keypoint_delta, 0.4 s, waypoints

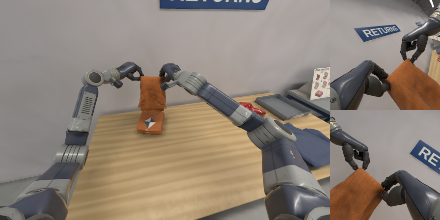R -8 255 566, -32 70 63, -32 -71 63, 2, tips 16 38 124, 27 56 126, 8 55 129, -10 43 56, -22 42 51. L -133 255 579, 45 70 55, -44 71 -55, 1, tips 15 -37 124, 25 -54 126, 6 -53 126, -10 -43 56, -22 -42 51. Base. Head 0 40. Camera 1466, 0 65 76, 100 0 0

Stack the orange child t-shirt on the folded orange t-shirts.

R489507533492484514496488506t505541477i493479490m496474483r500500500l501499500 L481507533513484513507488507t506459477i493524488m499521486r500501500l501501501 B500500500 E500502
